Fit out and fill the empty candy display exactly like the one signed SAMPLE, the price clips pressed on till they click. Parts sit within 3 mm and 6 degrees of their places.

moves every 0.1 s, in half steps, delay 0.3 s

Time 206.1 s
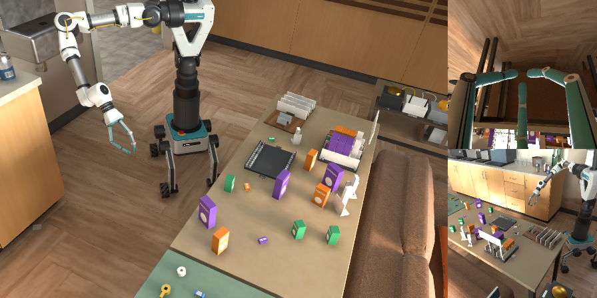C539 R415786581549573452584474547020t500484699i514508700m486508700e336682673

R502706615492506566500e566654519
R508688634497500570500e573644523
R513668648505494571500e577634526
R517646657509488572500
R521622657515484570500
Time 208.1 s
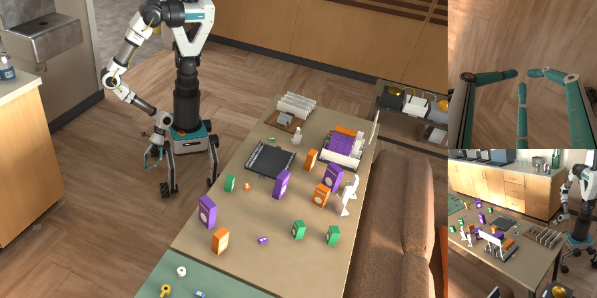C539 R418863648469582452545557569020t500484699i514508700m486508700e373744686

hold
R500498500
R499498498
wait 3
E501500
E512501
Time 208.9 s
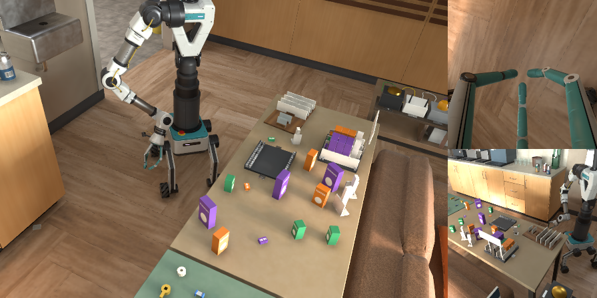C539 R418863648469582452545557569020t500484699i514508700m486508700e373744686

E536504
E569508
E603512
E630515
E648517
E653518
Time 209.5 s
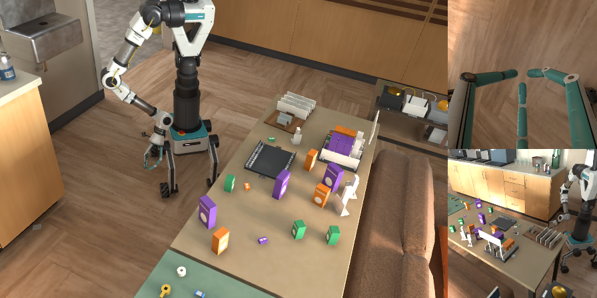C539 R418863648469582452545557569020t500484699i514508700m486508700e373744686

E646517
E626515
E596512
E560507
hold
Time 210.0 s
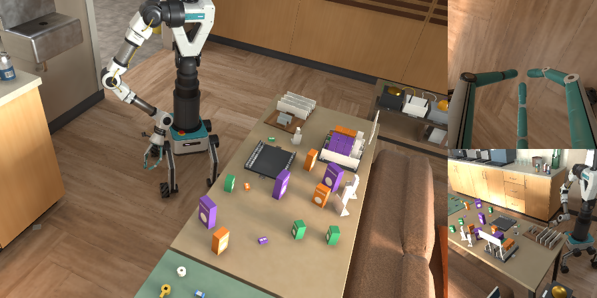C539 R418863648469582452545557569020t500484699i514508700m486508700e373744686

hold
hold
hold
hold
hold
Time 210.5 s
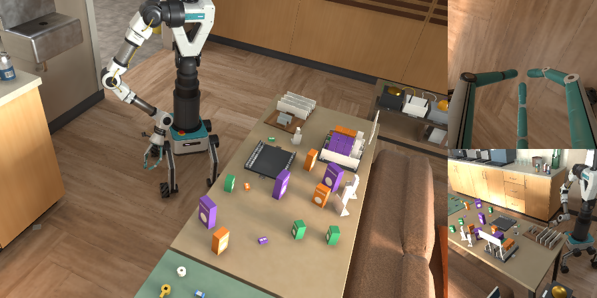C539 R418863648469582452545557569020t500484699i514508700m486508700e373744686

hold
B502500498
B506501493
B512503486
B518504480
B523505475
B528506469
B533507464
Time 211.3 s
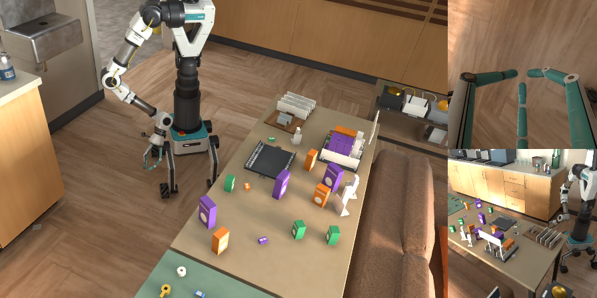C539 R417863646468582453547557567020t500484699i514508700m486508700e373744685

B538507458
B543508453
B547509448
B551509444
B555510439
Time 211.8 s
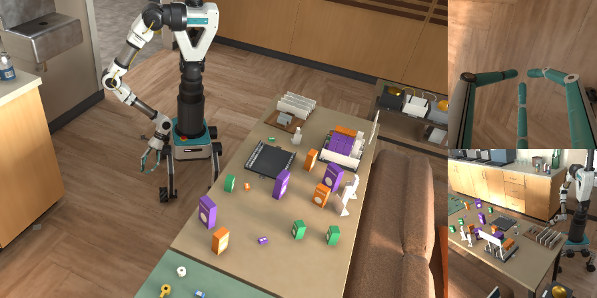C539 R414863640463582457554557562020t500484699i514508700m486508700e375744683

B559510435
B562511431
B565511428
B568511425
B571511422
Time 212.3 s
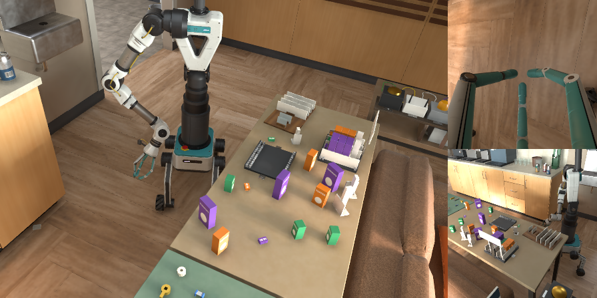C539 R406863626454582466567557548020t500484699i514508700m486508700e377744677

B573511420
B575512418
B576512417
B577512416
B577512415
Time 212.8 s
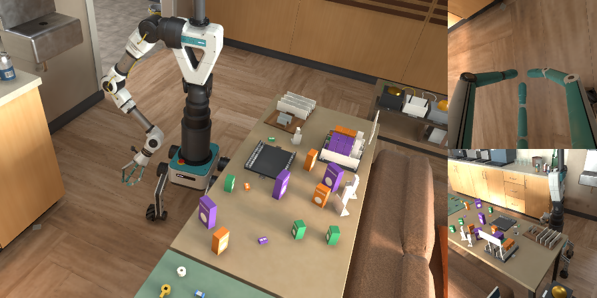C539 R391863614446582481577557528020t500484699i514508700m486508700e378744671

B577512414
B577512415
B577512416
B576512417
B574511418
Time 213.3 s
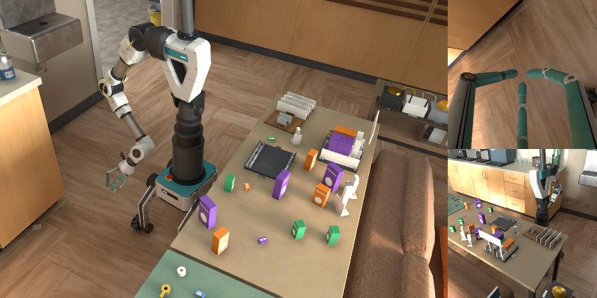C539 R373863605443582498582557503020t500484699i514508700m486508700e377744663

B572511420
B570511422
B568511425
B565511428
B562511432
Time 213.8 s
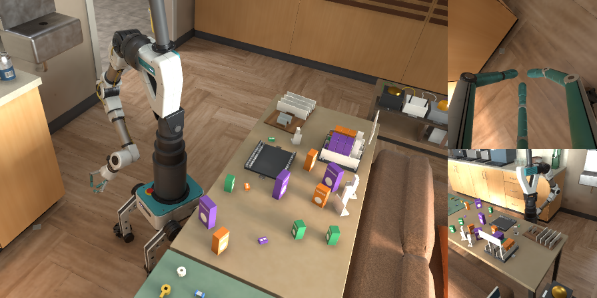C539 R353863603445582515579557479020t500484699i514508700m486508700e374744657

B559510436
B555510440
B551509444
B546509448
B542508453
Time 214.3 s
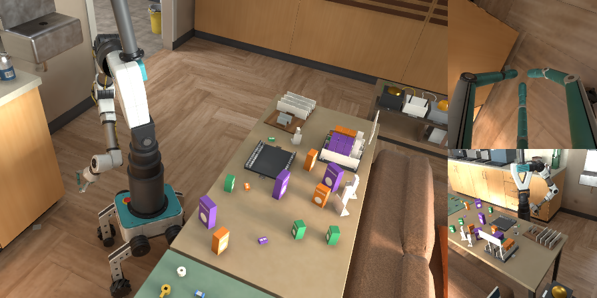C539 R336863605450582528572557460020t500484699i514508700m486508700e370744653

B537507459
B532506464
B527506469
B522505475
B517504481
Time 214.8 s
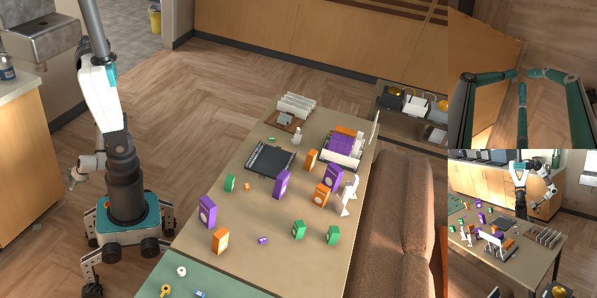C539 R325863609456582536564557448020t500484699i514508700m486508700e367744650

B512502487
B507501493
hold
hold
hold
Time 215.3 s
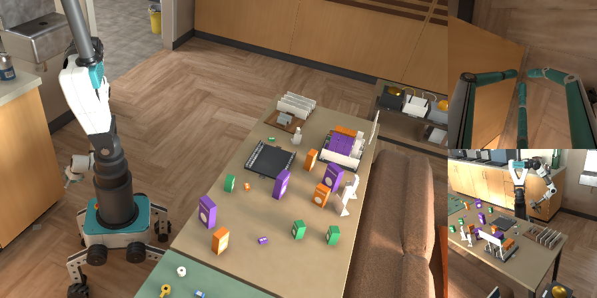C539 R321863612458582539560557444020t500484699i514508700m486508700e366744650

R491498491500496500500
R480496480500492500500
R460496463500486500500
R442494447500478500500
R425494433500472500500
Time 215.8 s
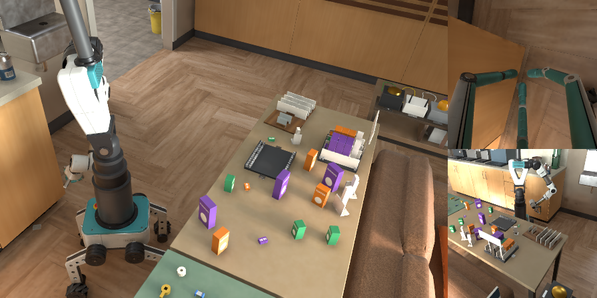C539 R320863611458582539560557444020t500484699i514508700m486508700e365744649

R415492423500468500500
R412494423500468500500
R418494425500468500500
R434494442502474501500
R453494456500480500500
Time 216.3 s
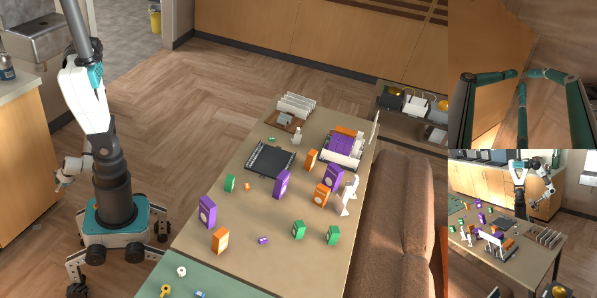C539 R307862600453582532568557454020t500484699i514508700m486508700e358746644

R472496474
hold
R495498494
hold
hold
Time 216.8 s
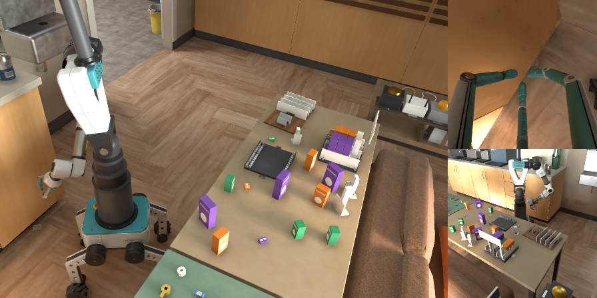C539 R296861590449582525574557465020t500484699i514508700m486508700e353747640

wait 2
R503504500
R504514501e507518500
R506528499e513534502
R507542500e518552503
R506554499e516562502
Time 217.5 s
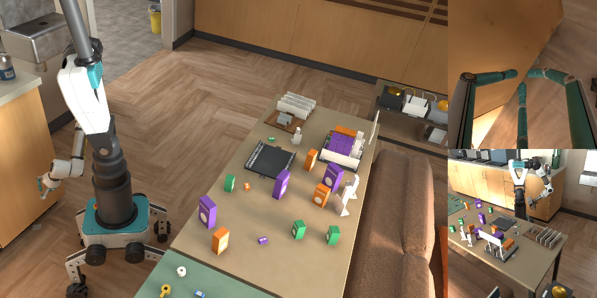C539 R296862589448582525574557465020t500484699i514508700m486508700e353747640

R504566501500500500500e517568497
R506572499e514570495
R503568500e510568497
R503562500500500500500e507566500
R504558501e506564502
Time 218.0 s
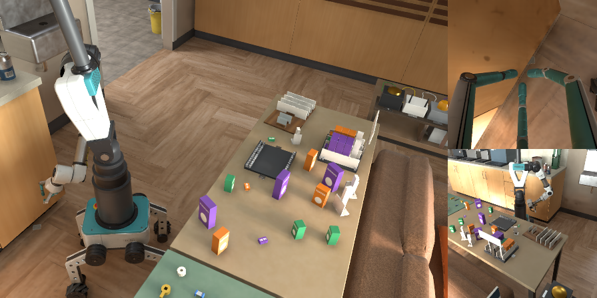C539 R297872590449582525574557465020t500484699i514508700m486508700e356756640

R504558501e506562502
R504556501e503560502
R503554500e503560502
R503554500e503560502
R502552501e503560502
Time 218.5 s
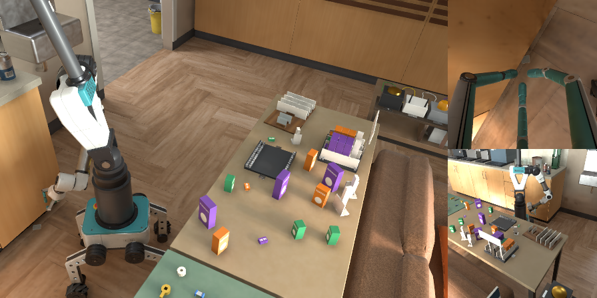C539 R298886590449583525575556465020t500484699i514508700m486508700e358771640

R502554501e502560501
R501556498e503560500
R500554500500500500500e502560501
R500556497e503560500
R498552499e503560500
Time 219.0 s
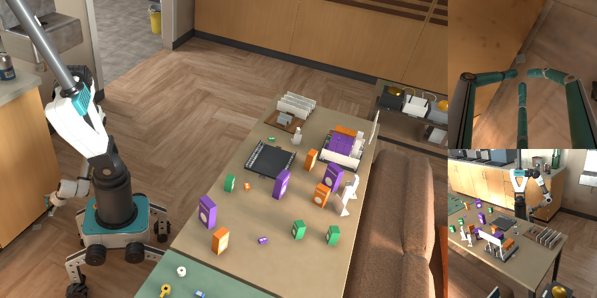C539 R298897590449583525575556465020t500484699i514508700m486508700e358783640

R498554499e503560500
R498554499e504560498
R497554500e505560496
R496552499500500503500e508558496
R493546500e510556497
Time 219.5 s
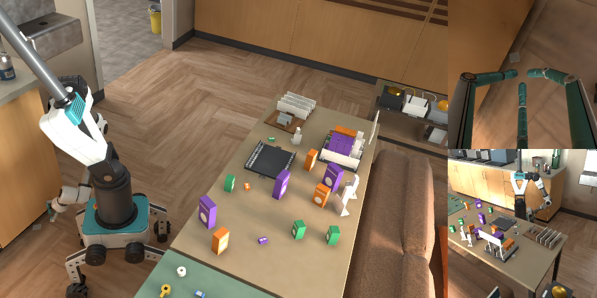C539 R298906590450583525575556465020t500484699i514508700m486508700e359792640

R493536500e510552500
R493524500500500503500e513538499
R493510500e512522497
hold
hold
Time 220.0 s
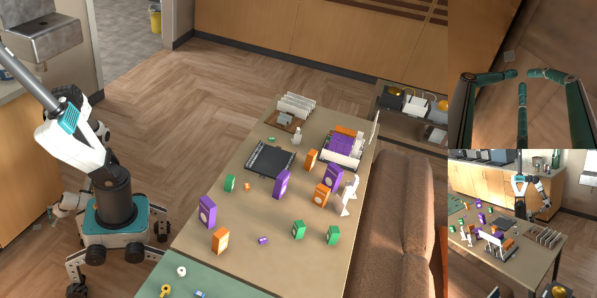C539 R297916590449582525574557465020t500484699i514508700m486508700e361804640

R500500500
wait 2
Rt500502501
Rt500514502i495498503m503498504
Rt500547499i491499509m500499510
Rt500574485i485498511m511492510
